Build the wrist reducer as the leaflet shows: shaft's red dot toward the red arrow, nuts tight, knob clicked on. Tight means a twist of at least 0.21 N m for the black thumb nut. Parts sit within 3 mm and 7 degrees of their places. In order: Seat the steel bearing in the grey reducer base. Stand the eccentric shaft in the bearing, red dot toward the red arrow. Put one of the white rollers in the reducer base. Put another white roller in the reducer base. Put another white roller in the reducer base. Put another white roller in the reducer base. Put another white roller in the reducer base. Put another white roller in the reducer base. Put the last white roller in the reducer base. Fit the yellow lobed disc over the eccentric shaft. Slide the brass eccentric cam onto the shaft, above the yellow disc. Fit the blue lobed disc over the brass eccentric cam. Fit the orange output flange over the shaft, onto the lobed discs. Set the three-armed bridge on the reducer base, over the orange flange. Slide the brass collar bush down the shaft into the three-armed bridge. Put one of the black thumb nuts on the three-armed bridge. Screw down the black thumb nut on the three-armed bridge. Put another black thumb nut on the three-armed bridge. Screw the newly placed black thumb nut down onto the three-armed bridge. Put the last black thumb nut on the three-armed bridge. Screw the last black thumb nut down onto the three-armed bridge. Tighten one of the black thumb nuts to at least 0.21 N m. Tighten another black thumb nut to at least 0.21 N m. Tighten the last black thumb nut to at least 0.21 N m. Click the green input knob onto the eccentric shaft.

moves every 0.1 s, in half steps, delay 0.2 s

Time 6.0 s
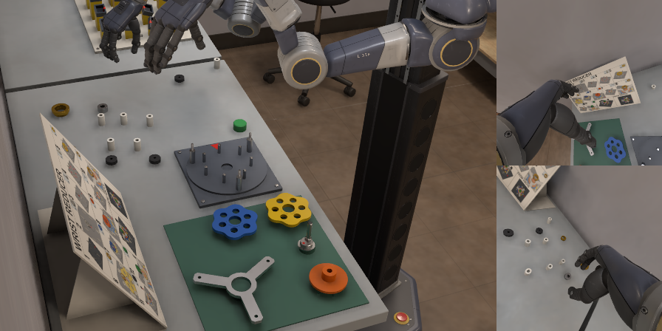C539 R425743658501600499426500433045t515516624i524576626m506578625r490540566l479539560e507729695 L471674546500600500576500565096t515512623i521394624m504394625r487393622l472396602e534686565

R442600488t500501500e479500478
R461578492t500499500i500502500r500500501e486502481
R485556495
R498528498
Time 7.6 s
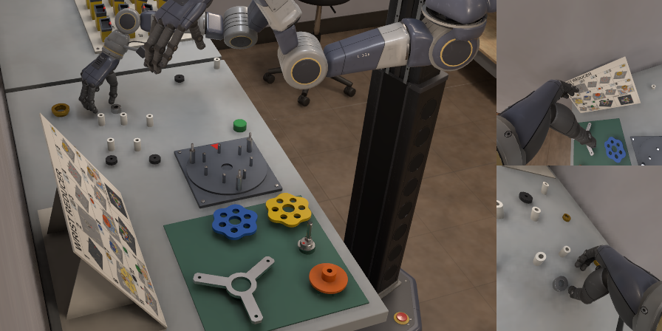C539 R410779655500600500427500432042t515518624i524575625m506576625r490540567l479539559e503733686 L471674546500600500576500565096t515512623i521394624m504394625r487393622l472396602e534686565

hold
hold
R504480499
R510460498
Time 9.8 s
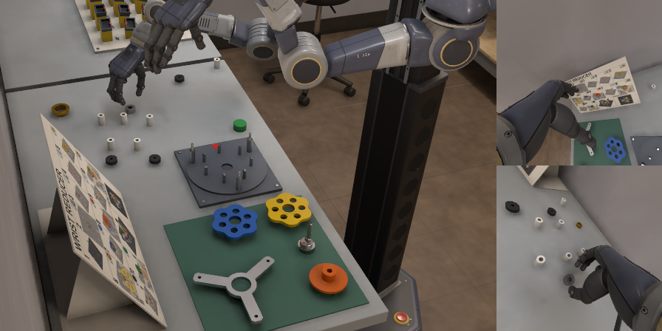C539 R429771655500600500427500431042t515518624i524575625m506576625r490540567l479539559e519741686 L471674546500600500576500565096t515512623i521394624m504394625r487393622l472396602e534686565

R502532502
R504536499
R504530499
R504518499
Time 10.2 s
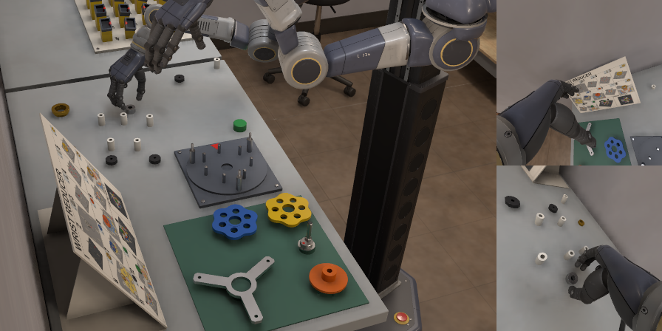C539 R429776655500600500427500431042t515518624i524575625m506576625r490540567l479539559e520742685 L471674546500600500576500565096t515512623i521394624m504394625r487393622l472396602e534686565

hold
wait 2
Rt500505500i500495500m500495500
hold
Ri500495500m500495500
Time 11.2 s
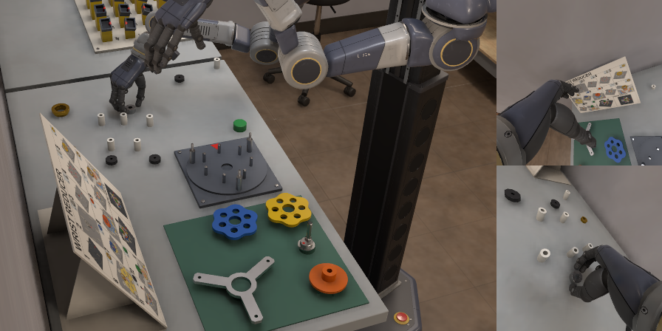C539 R429779655500600500427500431030t515523624i524569625m506569625r490540567l479539559e521743683 L471674546500600500576500565096t515512623i521394624m504394625r487393622l472396602e534686565

Rt500503500i500495500m500495500
Rt500499500i500495500m500499500
Rt500503500i499499500m500498499r500500499
Rt501511498i499497499m500496498r500500497l500500499
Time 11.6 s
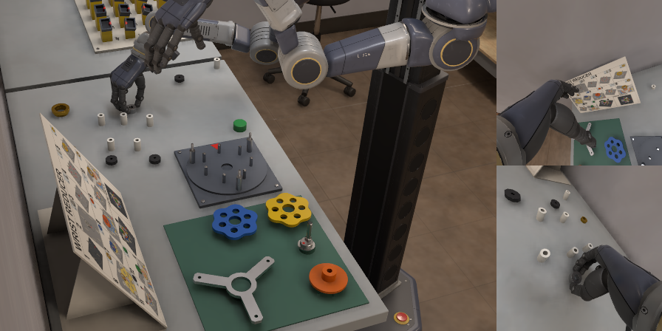C539 R429779655500600500427500431022t515526624i524563626m506564626r490540567l479539559e521743683 L471674546500600500576500565096t515512623i521394624m504394625r487393622l472396602e534686565

Rt501517496i499495498m500493497l500500497
Rt501515496i499494498r500500497l501500497
Rt501516496i499492498m500491497r500500497
R504484499r500500497l501501498
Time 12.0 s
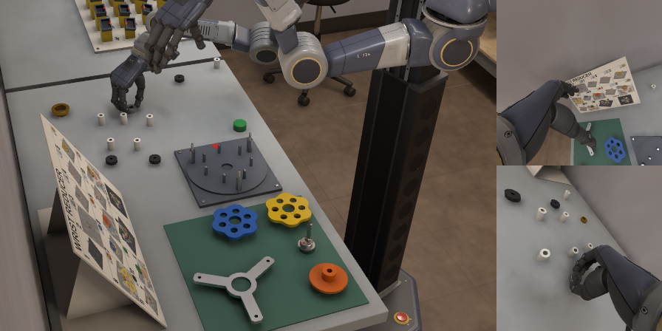C539 R429779655500600500427500431020t516527624i524562626m506563625r490540564l479539558e521743683 L471674546500600500576500565096t515512623i521394624m504394625r487393622l472396602e534686565

R505460497r500500497l500500498
R519446484500494500500t501516495i498491497r500500497l500500498
R545444462500484500500t501517495l500500498e505498505
R566454445500474500500r500501497l500501498e514506499
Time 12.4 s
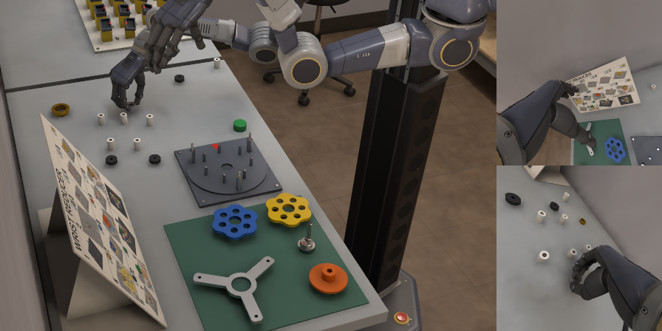C539 R429775655500600500427500431020t516527624i524562626m506563626r490540561l479540555e521742684 L471674546500600500576500565096t515512623i521394624m504394625r487393622l472396602e534686565

R574474435500468500500t501518495m499491496l500501498e520512488
R576488433500464500500e521512483
R572492435500464500500r499501499l500501499e517510484
R569492440500464498500
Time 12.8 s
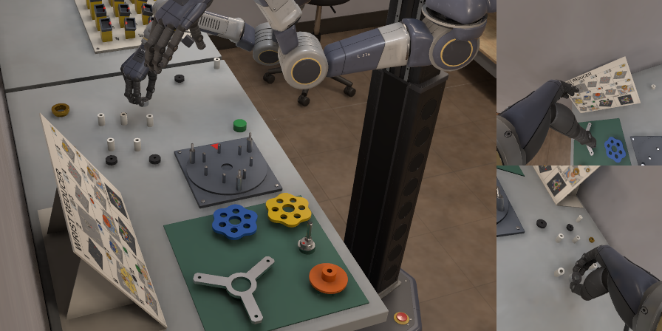C539 R441766644499600500441500420019t515527624i524562626m506563626r490541557l479541552e524744683 L471674546500600500576500565096t515512623i521394624m504394625r487393622l472396602e534686565

R567492443500464498500
R565492443500464498500r500502499
R564492445500464500500
R564492445500464500500
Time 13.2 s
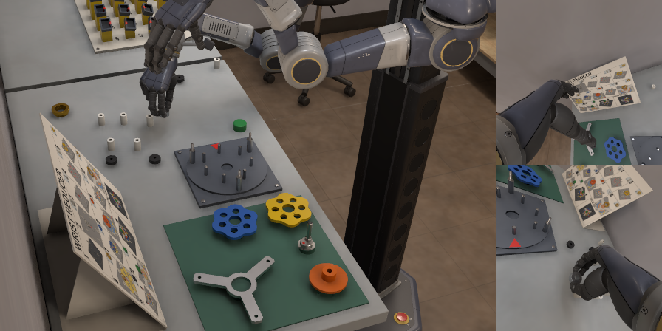C539 R456765630499600500465500406019t515527624i523562626m505562625r490541556l478542551e528746679 L471674546500600500576500565096t515512623i521394624m504394625r487393622l472396602e534686565

R565492443500466498500e493500497
R565492443500466498500
R567490443500464500500
R570490438500464500500
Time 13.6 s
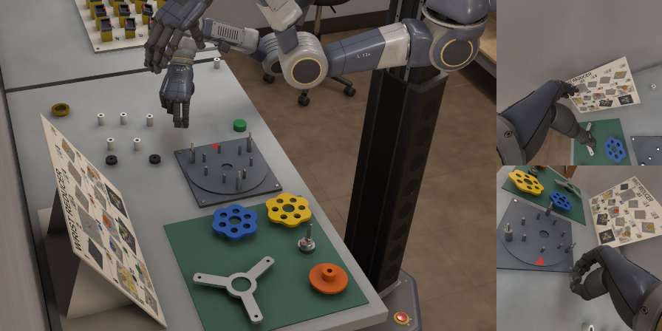C539 R470763617500600500492500400019t515527624i523562626m505562625r490543556l478542551e528747676 L471674546500600500576500565096t515512623i521394624m504394625r487393622l472396602e534686565

R574492435500466500500
R572500437500470500500
R566512445500474498500e490500490
R550526458498480498500e500502492
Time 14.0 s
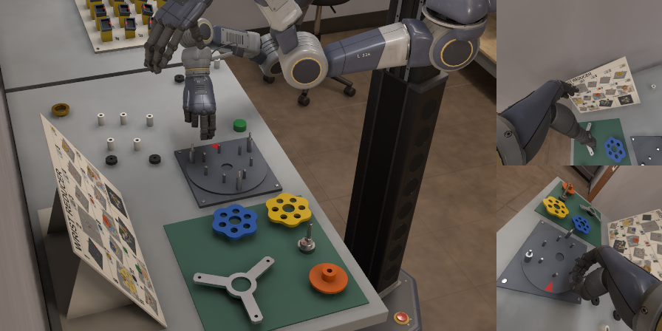C539 R485762603499600501519501402019t515527624i523562626m505562625r490543556l478542551e525747674 L471674546500600500576500565096t515512623i521394624m504394625r487393622l472396602e534686565

R531536473498488500500e518508488
R517542486e530510487
R509542494500498500500e532508489
R504530499e523504491
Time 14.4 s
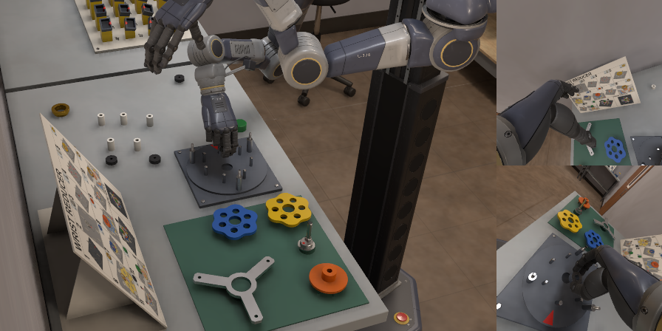C539 R495767594500600500534500406019t515527624i523562626m505562625r490543556l478542551e526748672 L471674546500600500576500565096t515512623i521394624m504394625r487393622l472396602e534686565

R504512499e509502496
hold
R502498502
hold
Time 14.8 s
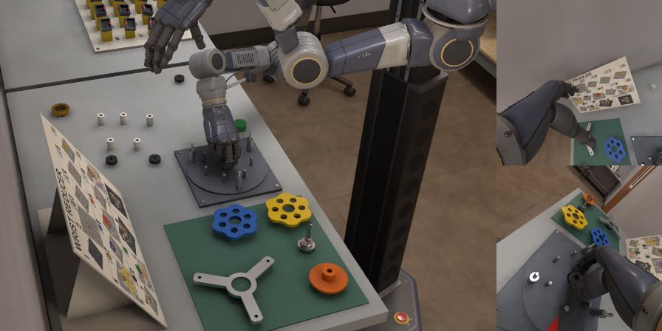C539 R496774593500600500535500406019t515527624i523562626m505562625r490543556l478542551e531749670 L471674546500600500576500565096t515512623i521394624m504394625r487393622l472396602e534686565

Rt500518495m500492497
hold
R502500502
hold
hold
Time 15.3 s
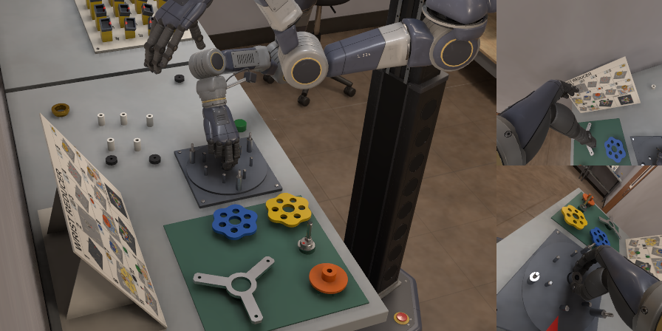C539 R496774593500600500535500406019t515528624i523562626m505563625r490543556l478542551e531749670 L471674546500600500576500565096t515512623i521394624m504394625r487393622l472396602e534686565

hold
R504500501
R506504499500500498500
R506506499
R504508499
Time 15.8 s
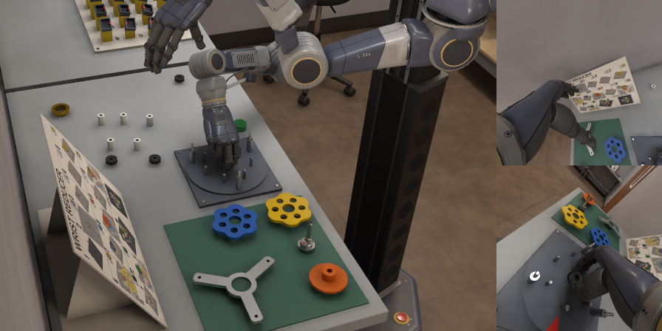C539 R496774593500600500535500406019t514528624i523562626m505563626r490543556l478542551e531749669 L471674546500600500576500565096t515512623i521394624m504394625r487393622l472396602e534686565

R504510499
R504510499
R502498500
hold
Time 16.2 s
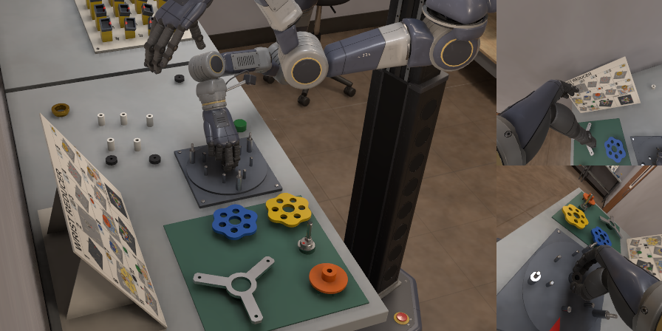C539 R497776593501600500535500406019t514527624i523561625m505562625r490543556l478542551e532749669 L471673546500600500576500565096t515512623i521394624m504394625r487393622l472396602e534686565

hold
hold
Rt503518495
hold
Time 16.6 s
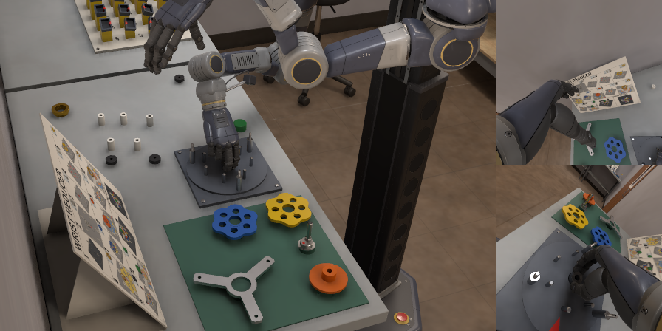C539 R496775593501600500535500406019t514527624i523561625m505562625r490543556l478542551e532749669 L471674546500600500576500565096t515512623i521394624m504394625r487393622l472396602e534686565

Rt502512497i499494498m500495498
R502498502t500503500i500499500m500499500
Rt499499500i500501500m500501500
Rt499498500i500502500m500502500
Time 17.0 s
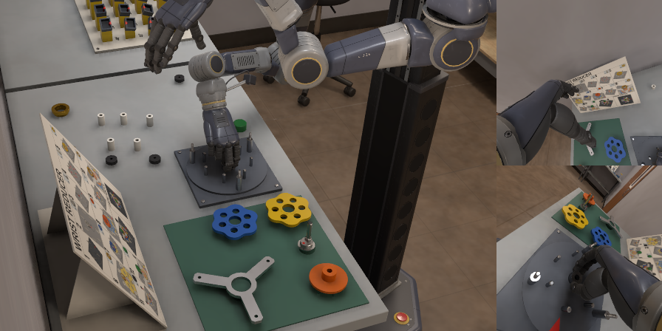C539 R497775593501600500535500406020t515527624i524562625m505563625r490543556l478542551e532749669 L471673546500600500576500565096t515512623i521394624m504394625r487393622l472396602e534686565

R504498499t499497500i500503500m500503500
R504496499t500495500i500507500m500506500r500499501l500500501
R502492502t500492500i500511500m500511500r500498504l501498503
R502480502t501494500r500499503l501498505
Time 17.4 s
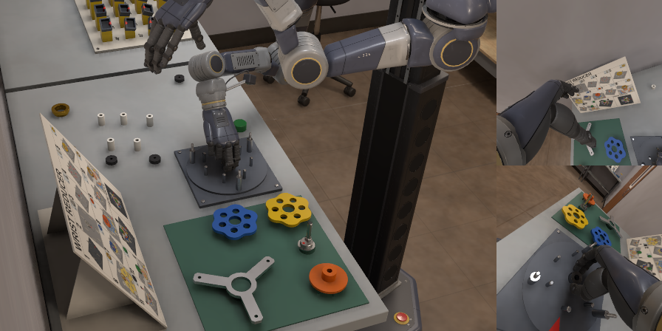C539 R496775593501600500535500406025t514524625i524564626m505565626r490543556l478542551e532749669 L471674546500600500576500565096t515512623i521394624m504394625r487393622l472396602e534686565

R504474499t501498500m501505500r500499506l500499503
R504484499
Rr500500504l500500502
Rr500500502
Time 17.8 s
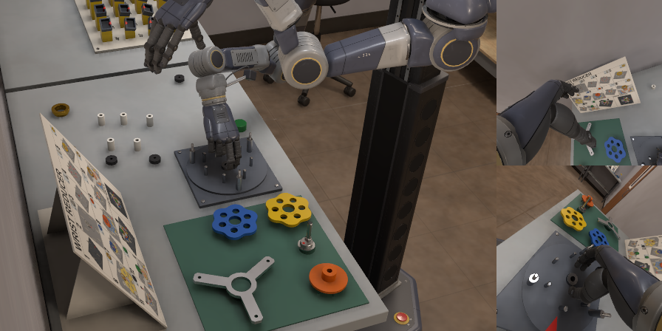C539 R497772593501600500535500406042t515518625i524575626m506576626r490541560l478540555e529749670 L471674546500600500576500565096t515512623i521394624m504394625r487393622l472396602e534686565

Rr500500502
Rl500500502
Lr500504501
Rr500499501 Li501500500m501500500r500524499l501512505
Rl501500501 Li502500500m502500500r501557481l505543504
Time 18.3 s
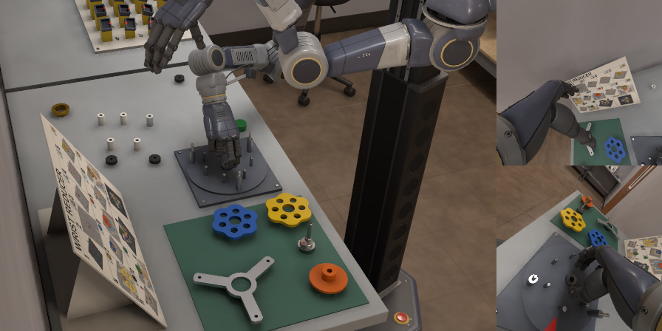C539 R497771593501600500535500406042t515518625i524575626m506576626r490541565l478540558e529749670 L471674546500600500576500565096t515512623i521394624m504394625r487393622l472396602e534686565

Li502500500r502558455l507562480
Lr503535451l505548456
Lr501510470l502520459
Ll500501478
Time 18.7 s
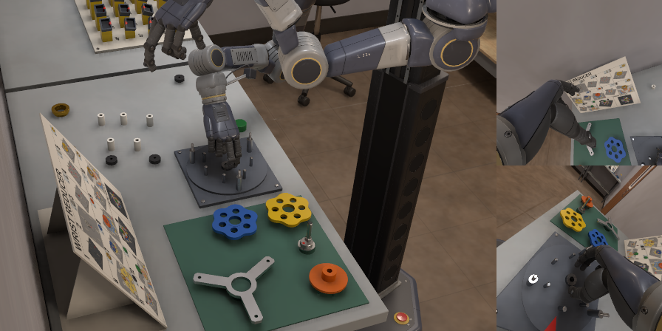C539 R497771593501600500535500406042t515518625i524575626m506576626r490540566l479540559e529749670 L471674546500600500576500565096t515512623i523395624m506394625r489457589l478454594e534686565

Lr500500498l500498494
R502492502 L510504498t500495501i500509501m500506500r500499495l501499496
R499470506 L523522495t500488501i500515501m500512500
R489452523 L543544491500498500500t500488501i501513500m500512500
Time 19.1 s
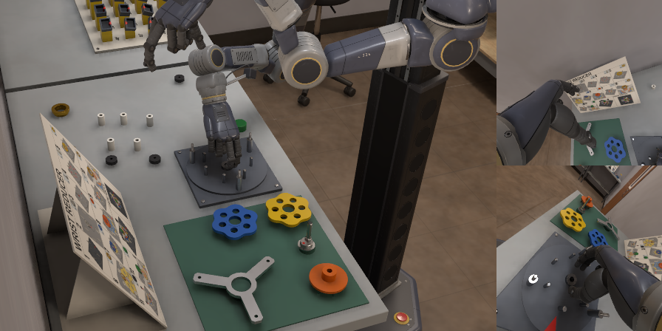C539 R497771593501600500535500406042t515518625i524575626m506576626r490540566l479540559e529749670 L471674546500600500576500564096t515512623i523395624m506394625r490461570l478461562e534686565

R465452557502496500500 L562566485500496500500t500487500i501511500m500512500e519584522
R443460586500494500500 L577584479500494500500t500488500i500512500m500512500e527598551
R432466603500492500500 L586594480500492500500t500487500i500512500m500512500e537602549
R431470607500490500500e457464558 L590596481500492498500t500488500i500506500m500512500e547598539
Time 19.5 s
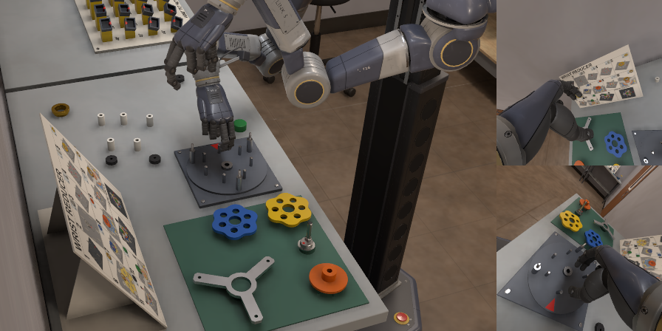C539 R491762601501600501537500407042t515518625i524575626m506576626r490540566l479540559e523746674 L482685543500600500575500566070t515496624i524413625m506410625r490460566l479461559e537698566

R431470605500490500500e453446576 L590596479500492498500t500491500i500505500m500505500e555588547
R431470605502490502500e453432584 L587598477500490498500t500497500m500505500e559576563
R431470605502490502500e456432573 L587598477500490498500t500502500i500501500m500501500e565570564
R432468605500490500500e462428563 L590598479500492498500t500492499i500505500m500506499r500500499l500500499e578572540
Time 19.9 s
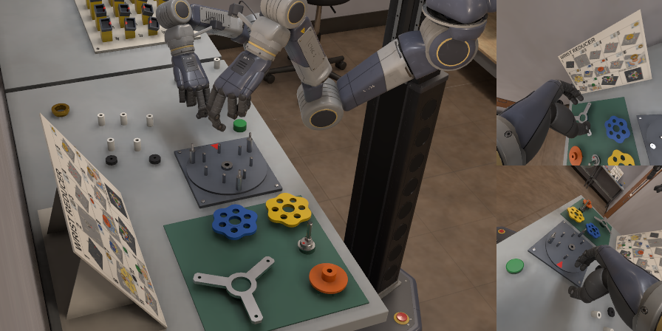C539 R475755625501600500543500410042t515518625i524575626m506576626r490540566l479540559e515738687 L500707538499600500571500571045t515483624i524423625m506422625r490460566l479461559e547720577

R434470600500492500500e466422561 L589598477500492498500t500499500i500501500m500501500r501500500l500500501e593576513
R441476588500494502500e471430547 L589596477500490500500t501490499i499505499m500505499r500500499l500500499
R460494560e483460524 L587598477500492500500t500502500i500498500m500499500r500500501l500500501
R480510533502498500500 L585596478500492500500
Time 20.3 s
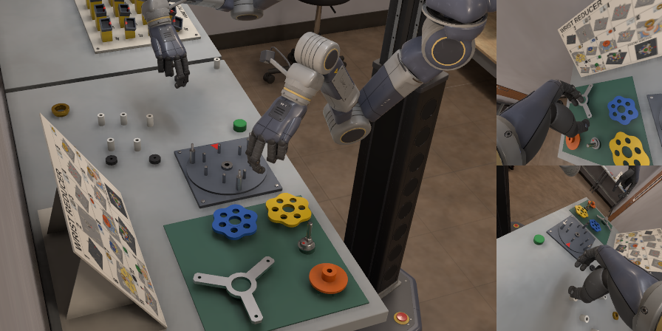C539 R459748648500600500549500413042t515518625i524575626m506576626r490540566l479540559e507722703 L519729533500600500566500575038t515479624i524427625m506426625r490460566l479461559e565737586

R495508513 L583592478500492500500
L574584482
R502500500500500502500 L549568489500498500500
R502500500 L523548495
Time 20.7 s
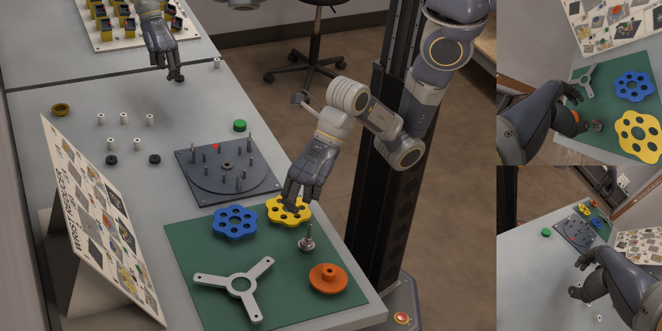C539 R455749655501600500550500414042t515518625i524575626m506576626r490540566l479540559e504717706 L537750528500600500561500579040t515481624i524425625m506426625r490460567l478461560e597750581

L508524498
hold
hold
hold
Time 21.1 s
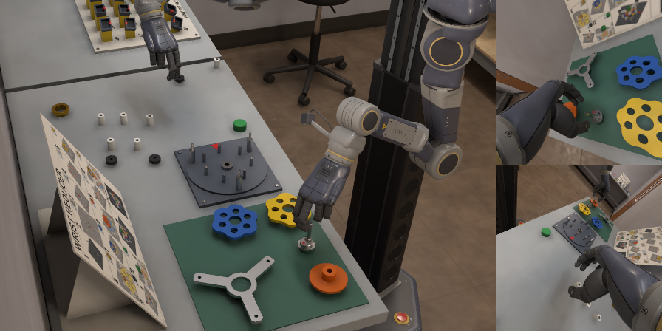C539 R455749655500600500550500414042t515518625i524575626m506576626r490540566l479540559e505717706 L542758527499600500561500579041t515481624i524425625m506425625r490460567l478461560e617751575

hold
hold
R504498499
L504500501
R504498499
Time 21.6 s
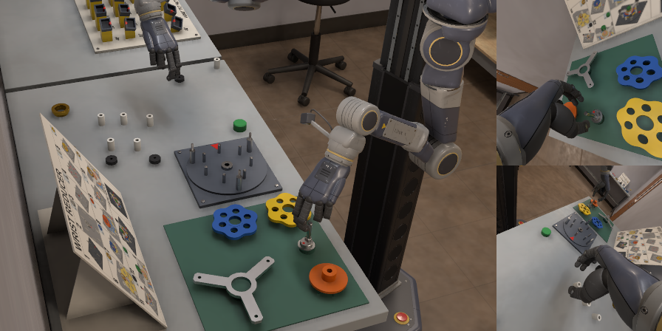C539 R455749655500600500550500414042t515518625i524575626m506576626r490540566l479540559e505717706 L542758527500600500561500579041t515481624i524425625m506425625r490460567l478461560e617751575

L504498499
hold
R502498500
L502512500500502500500
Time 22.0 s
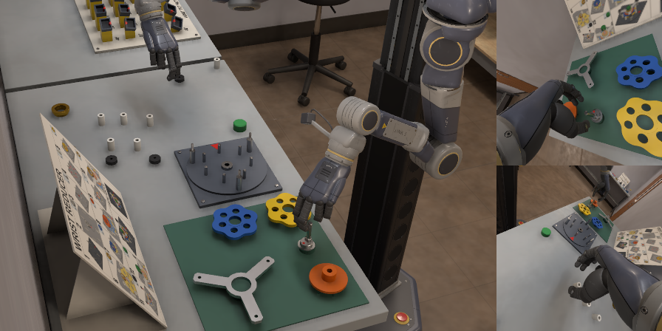C539 R455749655500600500550500414042t515518625i524575626m506576626r490540566l479540559e505717706 L542758527500600500561500579041t515481624i524425625m506425625r490460567l478461560e617751575

L500530498500504500500
L500540498502506500500
L502542500502508500500
L502540500500506500500
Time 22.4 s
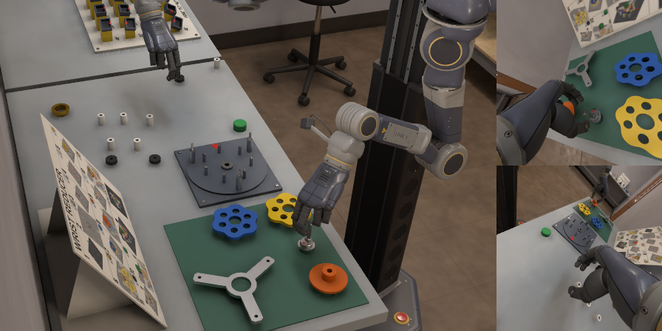C539 R455749655500600500550500414042t515518625i524575626m506576626r490540566l479540559e505717706 L542763527500600500563500578041t515481624i524425625m506425625r490460567l478461560e620751574

L502540500
L502538500
L502532500
L504520499
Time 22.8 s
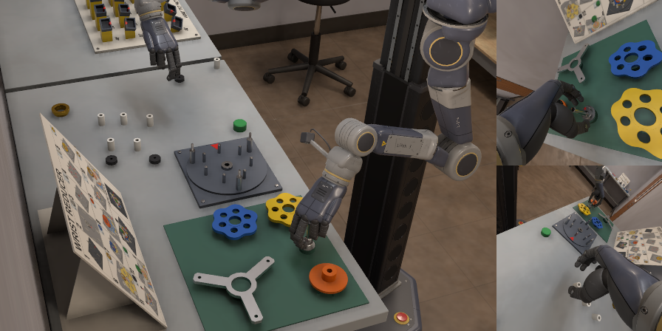C539 R455749655500600500550500414042t515518625i524575626m506576626r490540566l479540559e505717706 L542772526501600500565499576041t515481624i524425625m506425625r490460567l478461560e627749572

L504508499
hold
hold
hold
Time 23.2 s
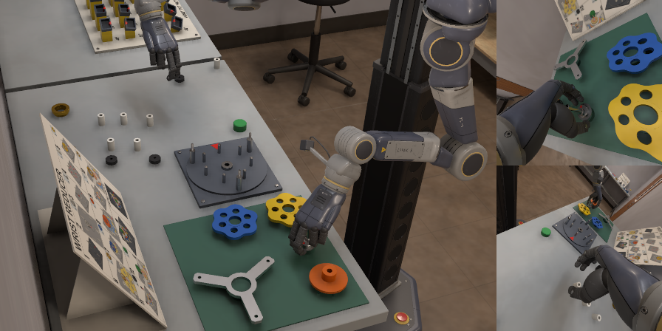C539 R455749655500600500550500414042t515518625i524575626m506576626r490540566l479540559e505717706 L542776526500600500565499576041t515481624i524425625m506425625r490460567l478461560e630748571

Lt500499500i500502500m500501500
Lt500495500i500505500m500504500
Li500505500
Li500505500m500504500
Lt500497500i500505500m500504500
Lt500497500i500505500m500504500
Lt500497500i500505500m501504500
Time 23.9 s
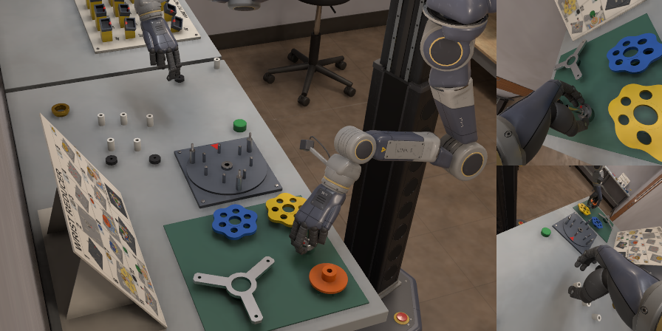C539 R455749655500600500550500414042t515518625i524575626m506576626r490540566l479540559e505717706 L542776526500600500565499576030t515476624i524431625m506430625r490460567l478461560e630748571

Lt500497500i500505500m501504500
Lt500501500i500501499m500499500
Lt500495499i499503499m500502499r500500499l500500499
Lt501489497i499505498m499504498r500500497l501500497
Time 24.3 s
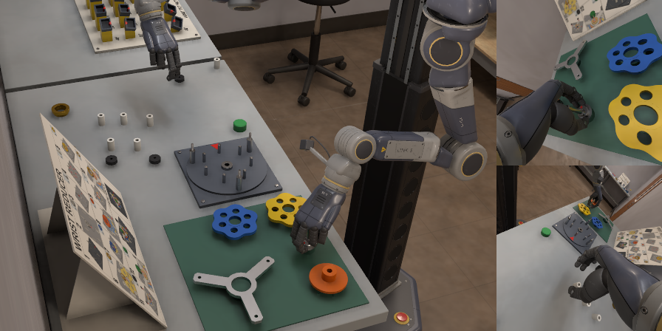C539 R455749655500600500550500414042t515518625i524575626m506576626r490540566l479540559e505717706 L542776526500600500565500576025t515474624i524435626m507434625r490460567l478461560e630748571

Lt501488497i499506498m500505498
Li499507498m500506498r500500497l501499497
Lr500500497l501500497
L502482502t501489498r500500497l501500498
L500456502t501488497m500507498r500500497l500500498
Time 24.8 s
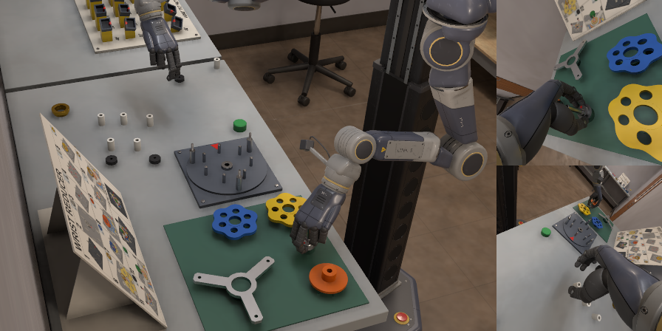C539 R455749655500600500550500414042t515518625i524575626m506576626r490540566l479540559e505717706 L542776526500600500565500576023t515473624i524436625m506433625r490460563l479461557e630748571

L488436521500514500500t501488497r500500497l500500498
L470428549500532500500i499508498l500500498
L450444574500552500500t502487497i499509498r500499498l500499498
L437470589500570500500
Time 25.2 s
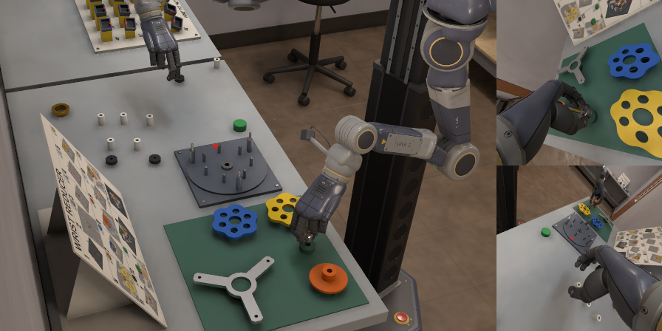C539 R455749655500600500550500414042t515518625i524575626m506576626r490540566l479540559e505717706 L540767528500600500568500573021t515472624i524435625m506436624r490460560l479460554e624750572

L436488594500578500500
L439492589500578500500r499499499l500499499
L442492584500578500500
L444492582502578502500
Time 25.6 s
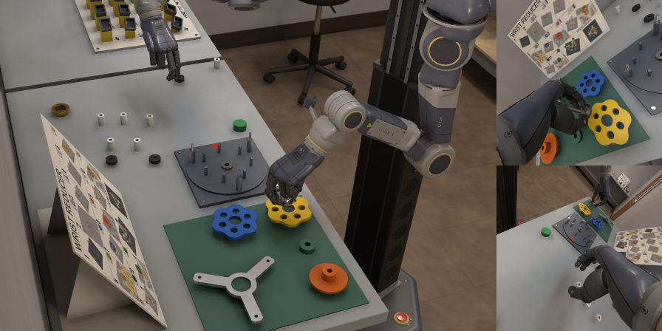C539 R455749655500600500550500414042t515518625i524575626m506576626r490540566l479540559e505717706 L528760547501600500595499532021t515472624i524436626m506436624r490460558l479460552e612751576

L446492581502578502500i498510497r500499499
L444492582500578502500e414480527
L441492586500578500500
L438492593500578500500
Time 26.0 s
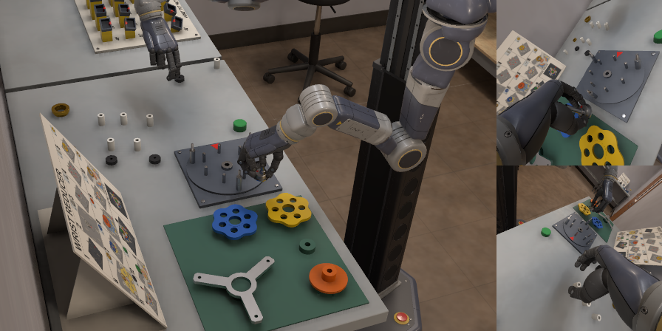C539 R455749655500600500550500414042t515518625i524575626m506576626r490540566l479540559e505717706 L515758566501600500596499473021t515472624i524436626m506436624r490459557l478459551e596750581

L444500584500566502500
L454514569500552502500
L469530548500534502500
L484540528500518502500
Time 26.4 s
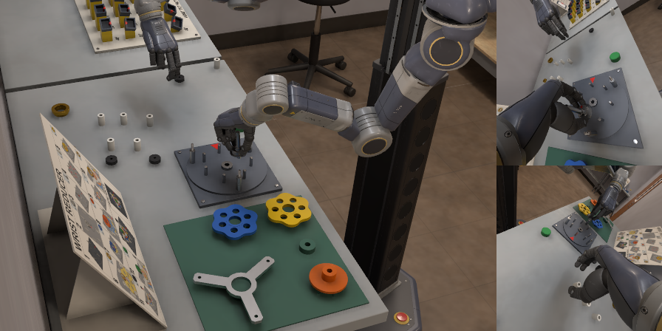C539 R455749655500600500550500414042t515518625i524575626m506576626r490540566l479540559e505717706 L501757585501600499566499425021t515472624i524436626m506436624r490458556l478459551e577744586

L495542513500508502500
L499542504
L502528502
hold
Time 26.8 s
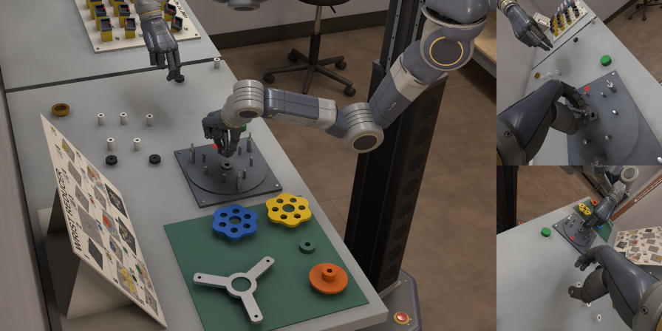C539 R455749655500600500550500414042t515518625i524575626m506576626r490540566l479540559e505717706 L496766593500600499551499414021t515472624i524436626m506436624r490458556l478459551e574742586

hold
L502498500
L504500501501496504500
L504502501502492508500t503487496m500503499r500499499e520508508
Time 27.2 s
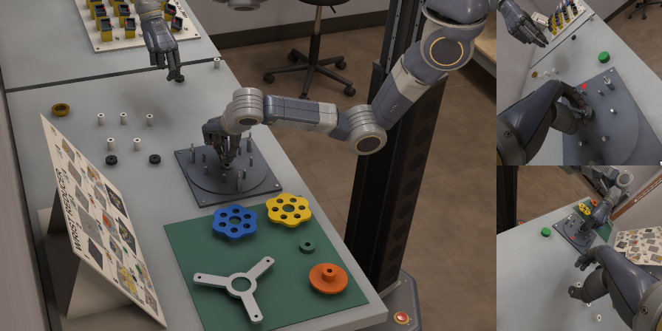C539 R455749655500600500550500414042t515518625i524575626m506576626r490540566l479540559e505717706 L496769593500600499551499414021t515472624i524436626m506436624r490458556l478459551e576743586

L504506501502492508500
L504506499
L504506499
L502508500
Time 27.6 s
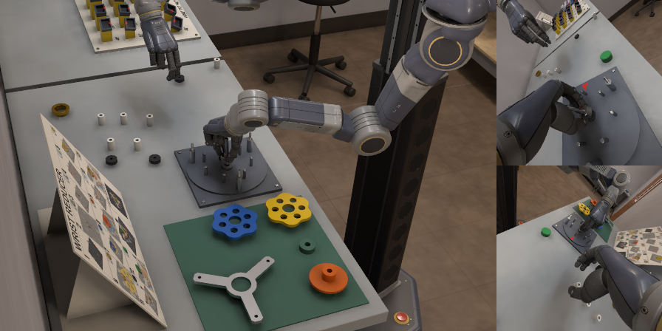C539 R455749655500600500550500414042t515518625i524575626m506576626r490540566l479540559e505717706 L496770594496600500555502416021t516472624i524436626m506436624r490457556l478459551e579745586

L502508500
L504508499
L504508499
L504508501
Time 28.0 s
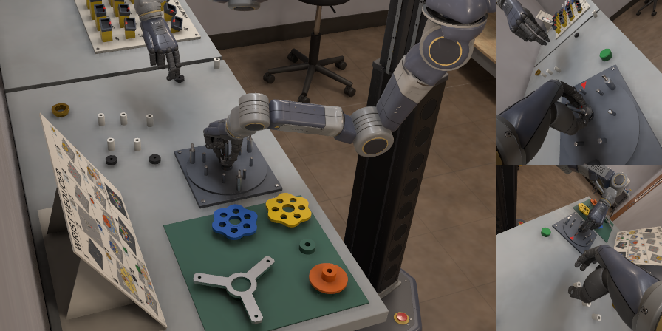C539 R455749655500600500550500414042t515518625i524575626m506576626r490540566l479540559e505717706 L496772594496600500555503417021t516472624i524436626m506436624r490457556l478459551e580745586

hold
L502500500
L502500500
hold
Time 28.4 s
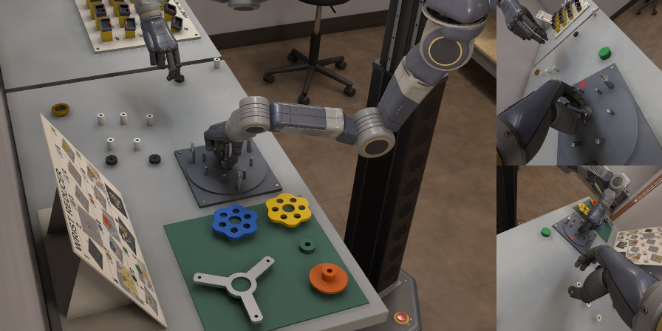C539 R455749655500600500550500414042t515518625i524575626m506576626r490540566l479540559e505717706 L496774594495600500555503417021t516472624i524436626m506436624r490457556l478459551e581745586

hold
Rt500498500i500503500m500498499
Rt500491501i498511501m499486491
Rt500480501i496520501m499472473
Rt500475499i495525498m500472462
Rt500479497i494518497m501486465
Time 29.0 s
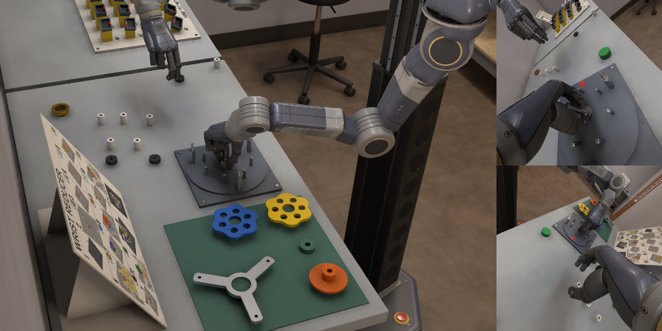C539 R455749655500600500550500414044t515515625i523580626m506570623r490540566l479540559e505717706 L496774594495600500555503417021t516472624i524436626m506436624r490457556l478459551e581745586

Ri495509497m501496477
hold
Rm500500495 Lt501487497
hold
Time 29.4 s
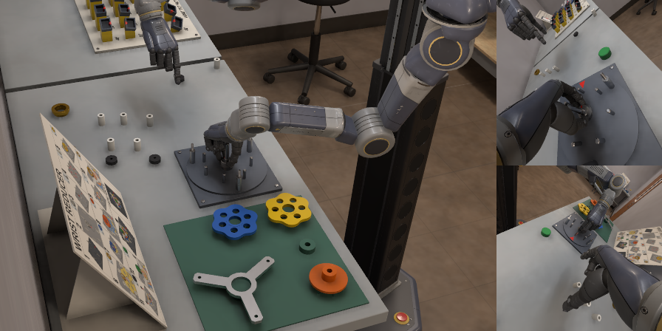C539 R455749655500600500550500414070t515489623i516605624m506544579r490540566l479540559e505717706 L496774594495600500555503417021t516472624i524436626m506436624r490457556l478459551e581745586

hold
R495506478500502500500t500507502i500486502 Lt501493499i499506499m500501500
R486516454500504500500t500512502i500482502 L502498500t500499500i500501500m500501500
R476526425500506500500t500511501i500485501 Lt500501500i500498500m500499500
